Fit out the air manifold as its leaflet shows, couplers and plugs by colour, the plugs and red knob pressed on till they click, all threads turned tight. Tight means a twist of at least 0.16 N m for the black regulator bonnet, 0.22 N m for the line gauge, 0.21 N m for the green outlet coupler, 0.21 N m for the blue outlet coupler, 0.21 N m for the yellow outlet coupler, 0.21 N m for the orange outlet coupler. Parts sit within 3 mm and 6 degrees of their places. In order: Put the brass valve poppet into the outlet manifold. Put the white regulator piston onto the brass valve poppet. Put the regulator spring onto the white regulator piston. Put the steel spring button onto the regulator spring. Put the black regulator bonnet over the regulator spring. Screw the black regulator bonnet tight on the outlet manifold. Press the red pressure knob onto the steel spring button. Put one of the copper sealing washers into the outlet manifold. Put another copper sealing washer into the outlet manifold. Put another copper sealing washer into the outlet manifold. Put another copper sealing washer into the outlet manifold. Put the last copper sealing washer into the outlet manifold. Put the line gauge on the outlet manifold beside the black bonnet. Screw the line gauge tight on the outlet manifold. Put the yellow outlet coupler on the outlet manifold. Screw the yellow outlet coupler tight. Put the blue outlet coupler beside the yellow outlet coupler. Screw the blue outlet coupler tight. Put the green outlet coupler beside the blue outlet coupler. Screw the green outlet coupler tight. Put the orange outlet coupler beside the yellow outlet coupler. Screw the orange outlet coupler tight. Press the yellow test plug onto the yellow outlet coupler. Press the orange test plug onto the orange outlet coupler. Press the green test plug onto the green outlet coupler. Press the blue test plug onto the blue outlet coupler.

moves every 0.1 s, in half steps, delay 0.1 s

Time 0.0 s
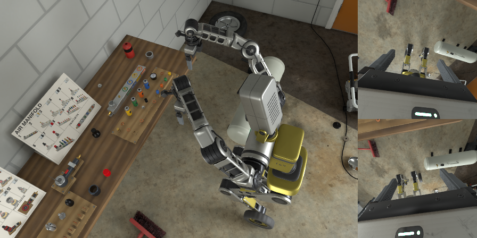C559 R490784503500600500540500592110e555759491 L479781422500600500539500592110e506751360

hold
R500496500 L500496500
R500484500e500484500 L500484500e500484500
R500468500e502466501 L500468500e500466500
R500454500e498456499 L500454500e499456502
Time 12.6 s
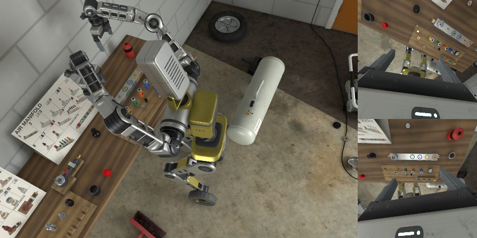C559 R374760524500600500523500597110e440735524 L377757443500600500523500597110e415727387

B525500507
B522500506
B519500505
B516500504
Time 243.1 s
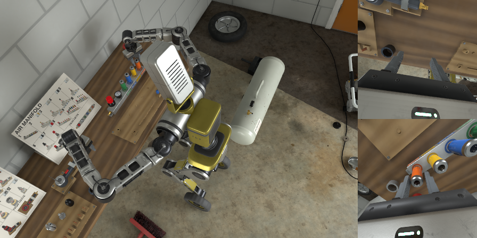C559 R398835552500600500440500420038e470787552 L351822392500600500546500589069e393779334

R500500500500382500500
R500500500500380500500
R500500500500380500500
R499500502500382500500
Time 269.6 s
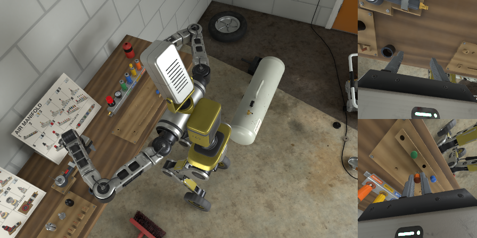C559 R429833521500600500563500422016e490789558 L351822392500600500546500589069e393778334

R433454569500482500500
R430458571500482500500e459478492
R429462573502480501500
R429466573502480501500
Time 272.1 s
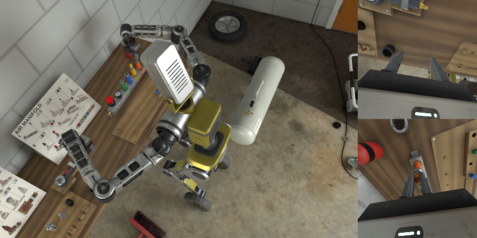C559 R398825552499600500583501445016e469785552 L351822392500600500546500589069e393778334

R500530500
R500532500
R500530500
R500522500
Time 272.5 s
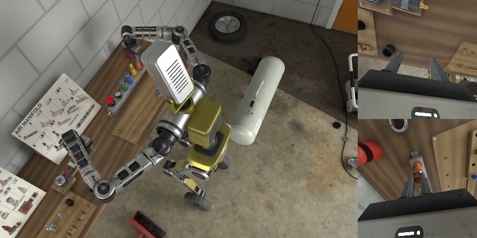C559 R398827552499600501583501444016e470786552 L351822391500600500546500589069e393778334

R500510500
R500496500
R500494500
R500492500
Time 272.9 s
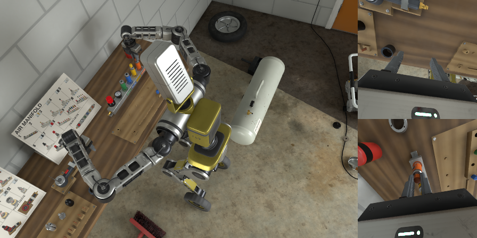C559 R398827552500600500583500445016e469786552 L351822392500600500546500589069e393778334

hold
hold
R500492500500500500511
hold
hold
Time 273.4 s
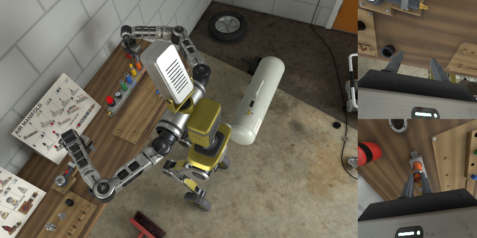C559 R398826552500600500583500444027e469785552 L351822392500600500546500589069e393778334

hold
R500504500
hold
hold
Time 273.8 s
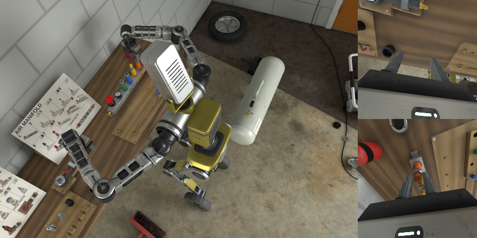C559 R398826552500600500583500445027e469785552 L351822392500600500546500589069e393778334

hold
R501482498500496500500
R507466495500492500503
R528468481500492500500
R555482466500490500500
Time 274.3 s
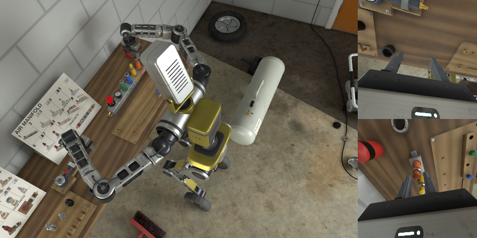C559 R401821550500600500586500448030e471784553 L351822392500600500546500589069e393778334

R575500454500490500500
R583516447500490500500
R587528445500488500500e571510516
R586534446498488499500e573510512
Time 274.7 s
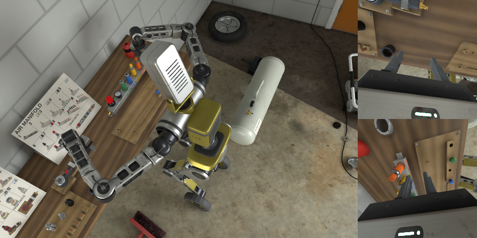C559 R418823540499600501590501456030e486786557 L351822392500600500546500589069e393778334

R583540447498490499500
R580546448499490497500
R574550451499490497500
R564552457498490499500
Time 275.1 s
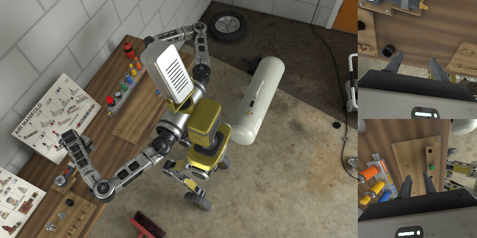C559 R435833528500600501593501463030e500789558 L351822392500600500546500589069e393778334

R545548472498490499500
R524536486
R510520494498496499500
hold
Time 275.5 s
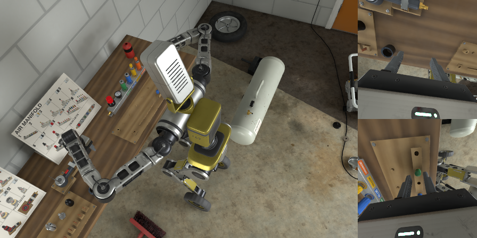C559 R442841524500600500595500468030e505791558 L351822392500600500546500589069e393778334

R500500500500500500500
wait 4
R498516499
R498532499
R500536500
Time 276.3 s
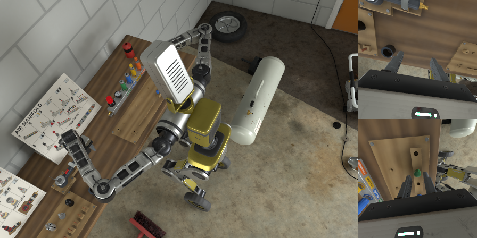C559 R441843524500600500595500468030e505792558 L351822392500600500546500589069e393778334

R500530500
R500518500
hold
hold
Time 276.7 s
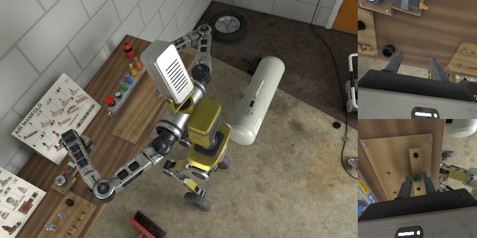C559 R441848524500600500595500468030e505794558 L351822392500600500546500589069e393778334

R500500500500500500470
hold
hold
hold
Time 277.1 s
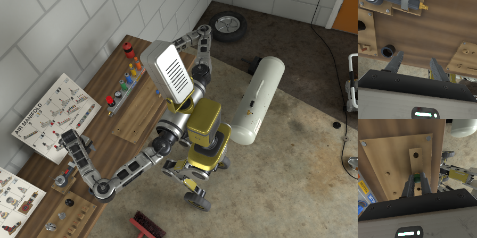C559 R441848524500600500595500468016e505794558 L351822392500600500546500589069e393778334

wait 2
R500478500500498500500
R496456500500494500500
R475444496500492500500
R452442492500490500500e442478503 Le500502500
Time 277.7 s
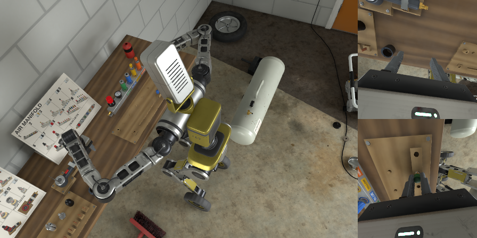C559 R440842524500600500596500470016e503792558 L351822392500600500546500589069e393778334

R427444488500490500500
R413452485500490500500
R405458483500490500500
R402462483500492500500
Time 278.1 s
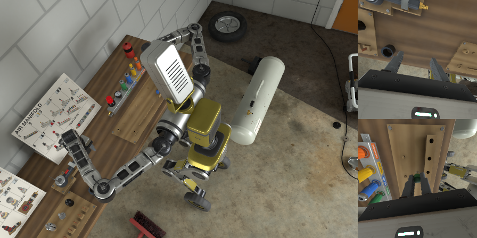C559 R424831521500600500597500478016e483787556 L351822392500600500546500589069e393778334

R402466483502492501500
R402468483501490503500
R400470483501490503500
R399474484499490502500
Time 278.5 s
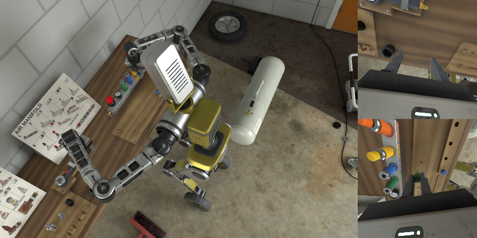C559 R402823518500600500599500485016e462783549 L351822392500600500546500589069e393778334

R401478485501490503500
R408484485501490503500
R430494487502492501500
R454502493
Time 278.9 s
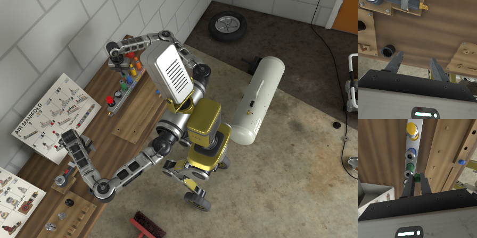C559 R382819514500600500600500492016e447780537 L351822392500600500546500589069e393778334

R478504499501498503500
hold
hold
hold
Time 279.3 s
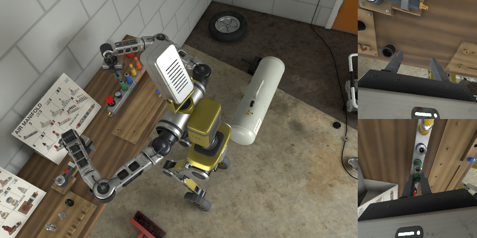C559 R378819513499600500600501494016e445780535 L351822392500600500546500589069e393778334

hold
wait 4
R500504500
R500510500
R500516500
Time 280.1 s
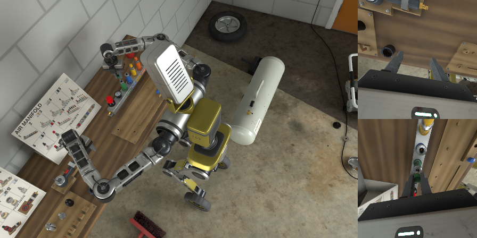C559 R378820514499600500600501493016e445781535 L351822392500600500546500589069e393778334

R500518500
R500522500
R500526500
R500526500
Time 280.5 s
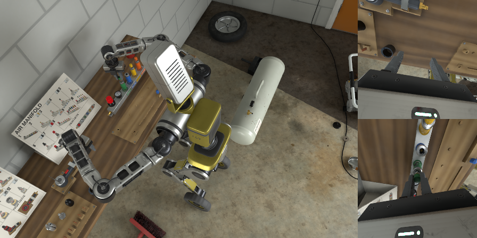C559 R378824514500600500600501493016e445783536 L351822392500600500546500589069e393778334

R500530500
R500530500
R500534500
hold
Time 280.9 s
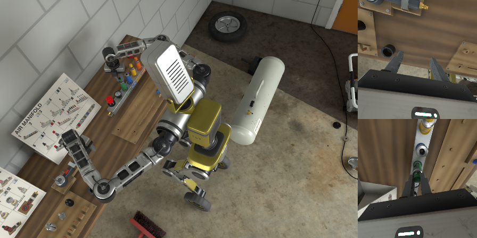C559 R378827514499600501600501493016e446785537 L351822392500600500546500589069e393778334

R500522500
R500510500
R500496500
R500494500
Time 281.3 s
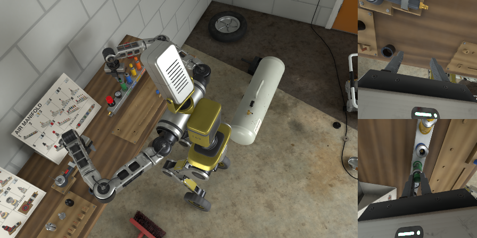C559 R378827514499600500600501493016e446784536 L351822392500600500546500589069e393778334

hold
hold
hold
R500494500500500500511
